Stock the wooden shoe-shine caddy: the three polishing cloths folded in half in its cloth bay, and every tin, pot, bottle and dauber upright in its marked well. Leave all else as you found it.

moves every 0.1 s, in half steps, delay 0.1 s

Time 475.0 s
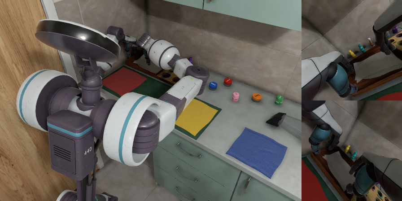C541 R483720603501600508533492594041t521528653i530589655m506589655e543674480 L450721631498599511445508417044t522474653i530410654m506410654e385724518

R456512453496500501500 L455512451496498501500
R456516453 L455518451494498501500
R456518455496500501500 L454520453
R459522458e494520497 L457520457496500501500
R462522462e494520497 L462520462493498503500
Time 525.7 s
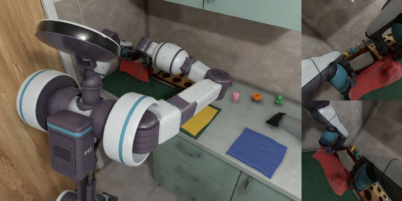C541 R480709571499600508517492598000t522545654i530562655m503560654e564669465 L449710595500600510445508417000t526454650i531432652m510441654e378734508

R485524452e509522485 L485526448
R484546454 L486544455
R485560460 L487560461
R491566474 L491566474
R500566490 L498564489
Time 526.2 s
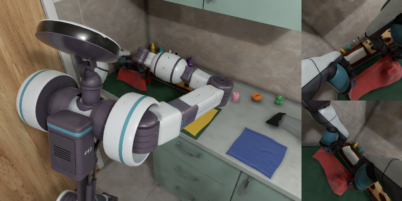C541 R476721558499600507517493598000t522545654i530562655m503560654e566678460 L445722582500600509445508417000t526454650i531432652m510441654e370744495

R510562510 L510560510
R520560524 L520558524
R525548529 L525552529
R523542527 L523544527
R520534524 L520532524
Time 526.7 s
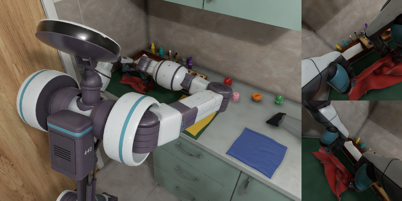C541 R481736563499600507517493598000t522545654i530562655m503560654e566683458 L450737587499600508445507417000t526454650i531432652m510441654e372747491

R518526522 L518526522
R517520519 L515520519
R513516515 L513516517
R509508508 L508508510
R502502502
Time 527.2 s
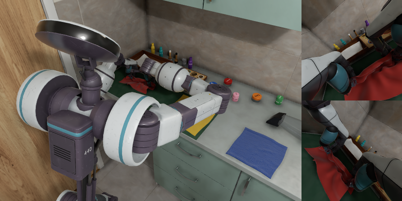C541 R485741568499600507516493598000t522545654i530562655m503560654e565685458 L454742592499600508445507417000t526454650i531432652m510441654e375747492

hold
hold
hold
hold
R502500500t504538483i498476488m503491494 Lt499478491
R502500502t502528491i498486494m503495497 L502500502t499480493i499512495m497509495
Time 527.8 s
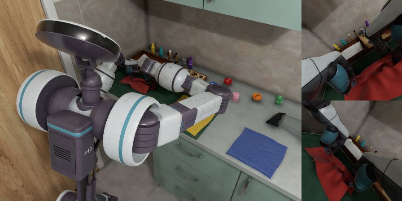C541 R484741568499600507517493598000t522545654i530562655m503560654e565685458 L454742592500600509445507417000t526454650i531432652m510441654e374747492

R502500502t500510497i499501498m501504499 Lt498485496i499508498m496505497
Rt500499499i500510500m501511501 Lt497495501i499500501m496493500
R502500500t500496499i501513500m501513500 Lt496503503i499495503m498487501
Rt500494500i501509499m502511501 Lt496505503i500495502m500486501
Rt500496500i501503499m501505500 Lt497506502i500495501m500489500
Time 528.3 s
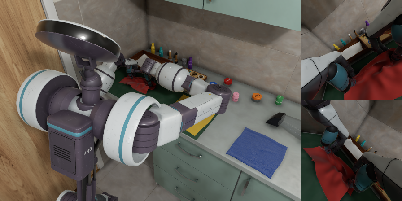C541 R485741568499600507517493598009t521544653i530574655m505572654e565685458 L454742592500600509445507417003t522454652i530429654m506432654e375747492

Rt500499500i500498499m500499500 Lt499502500i500498500m500496500
Rt500502500i500501500m500499500 Lm499500500
Rt501509498i500497499m500498499 Lm500502500
Rt502515496i500493498m500497498
Rt502516495i499491497m500496498 Lt500503500i500498500m500498500
Rt501506498i499496499m500498499
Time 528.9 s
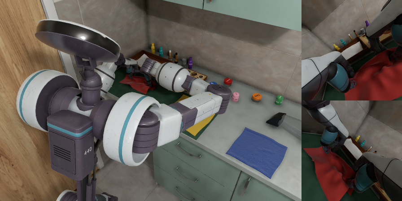C541 R485741568499600507517493598000t522551651i530571653m506573653e565685458 L454742592500600509445507417010t521457653i530426655m506427654e375747492

R500498502t499495501i500501501m500502501 L500498500
Rt499486502i500507501m500506501 Lt501504500i500497500m500496500
R500498500t499485502i501507501m500507501 Li500497500
Rt500489502i500506501m500504501
Rt500496501
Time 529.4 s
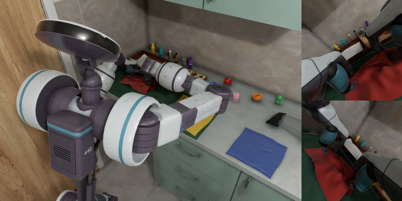C541 R485741568499600507517493598019t521539653i530578654m506578654e565685458 L454742592500600509445507417020t521462653i530422654m505421654e375747492

hold
Rt500499500i500501500m500501500 Lt500502500i500498500m500498500
R500498500t500498500i500502500m500503500 L500498500i500497500
Rt500499500i500501500m500501500 L500496500
R500496500t500497500i500503500m500504500 Lt500504500i500496500m500497500
R500494500t500499500i500501500m500501500 L500496500t500502500i500498500
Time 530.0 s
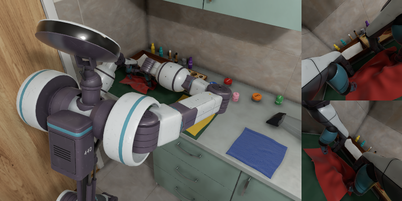C541 R485740568499600507517493598025t521536653i530580655m506580655e565685458 L454741592500600509445507417025t521465653i530419655m505419654e375747493

R500486500500502500500t500496500i500504500m500504500 L500486500t500505500i500495500m500495500
R498478500498504500500t500499500i500501500m500501500 L498476502498500500500t500502500i500499500m500498500
R496470497498506502500t500496500i500504500m500504500 L494470501496502501500t500505500i500496500m500496500
R494468497496508501500t500499500i500501500m500501500 L490470498494502501500t500502500i500499500m500498500
R493476495496508501500t500496500i500504500m500504500 L491476496496502501500t500505500i500495500m500495500
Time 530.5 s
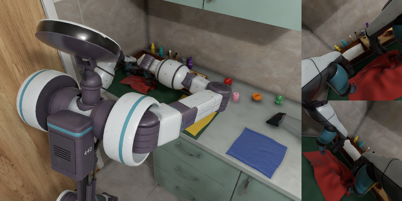C541 R484734568499600506521495598033t521531653i530585655m506585655e565682460 L453735592499600506444505417037t521470653i530414655m505413654e375744496

R491486492496508501500t500499500i500501500m500501500 L489484494496502501500t500502500i500498500m500499500
R485496485494508501500t500496500i500504500m500504500 L480496486493502503500t500505500i500495500m500496500
R476500477494510501500t500499500i500501500m500501500 L470500478493504503500t500502500i500499500m500499500e485504491
R464506465492510500500t500496500i500503500m500503500 L458506465493504503500t500505500i500496500m500495500
R456510453492510500500t501499500i500501500m500500499 L449510456493504505500t500502500i500499500m500498500
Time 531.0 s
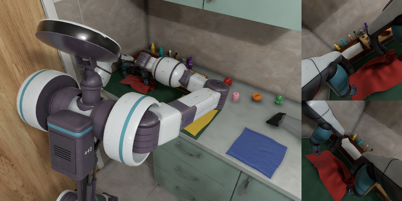C541 R479733562498600500529500596039t521529653i530588655m506588655e562682462 L446734587498600502442500419045t521475653i530409655m505409654e371745495

R451516446489512502500t501496500i500504500m500504500e478524510 L443516448491504506500t500505500i500495500m500495500
R449522445489512502500t500493500i500506500m500506500 L441522448491504506500t500507500i500493500m500494500
R466524463t500490500i500509500m500510500 L460526464m501494500
R487526485i500507500m500508500 L482526486
R497526495498500502500t500495500 L496526497m500498500
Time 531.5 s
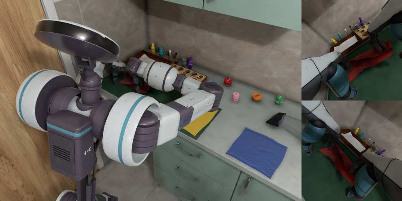C541 R469738551496600495536506593056t521520653i530596655m506596654e558687464 L434739576494600497440494420060t521482653i530402655m506402654e362747488

R498526498i500502500 L498526500
R498526498 L496524497
R497524495 L494522497
R497514495 L496514497
R498508498
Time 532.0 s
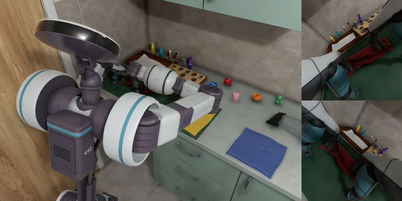C541 R469743551496600495536507593062t521517653i530599655m506599654e558690463 L433745576494600497440494420062t521483653i530401655m506401654e360749484

hold
hold
hold
R500492500498502500500m500500501
R500480502i500499500
R500478502498502502500
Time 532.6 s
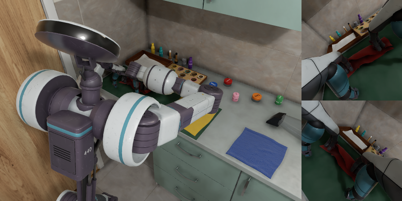C541 R468742550496600495537506593063t521517653i530599655m506600655e557689463 L433745576494600497440494420062t521483653i530401655m505401654e359749484

R498484498498504502500
R494494487500506500500
R490500480500506500500
R489506482 L500504500
R494510489
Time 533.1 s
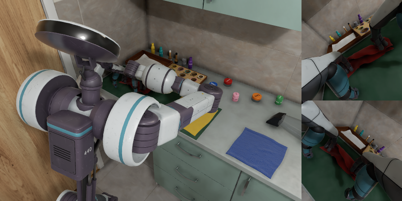C541 R467740547495600495541507591062t521517653i530599655m506600655e557689464 L433745576494600497440494420062t521483653i530401655m505401654e359749484

R497520495
R498526498
R497518495 L496504497
R495508493 L493504493
R490506488 L490504488
